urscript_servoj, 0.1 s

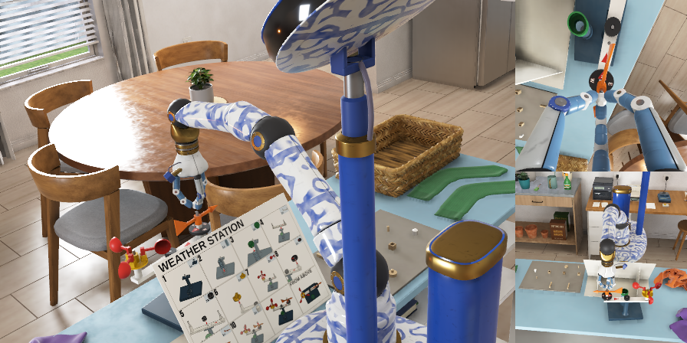R joints 14 47 18 52 -12 83 13, 647 -60 246, -1 2 -100, 97 -23 -1, 11, tips 0 -14 146, 12 7 146, -11 6 146. Torso joints 584. Base. Camera -594 828 1048, 67 -60 -43, -70 -71 -10
servoj([0.2479, 0.8231, 0.3103, 0.9159, -0.2105, 1.4416, 0.2314])
rq_move(235)
set_thumb([0.000, -0.014, 0.146])
set_index([0.012, 0.007, 0.146])
set_middle([-0.011, 0.006, 0.146])
set_torso([0.584])
set_base([0.000, 0.000, 0.0000])

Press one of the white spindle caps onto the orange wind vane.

servoj([0.2466, 0.8304, 0.3100, 0.9090, -0.2120, 1.4471, 0.2266])
rq_move(255)
set_thumb([0.000, -0.008, 0.144])
set_index([0.006, 0.002, 0.143])
set_middle([-0.005, 0.003, 0.143])
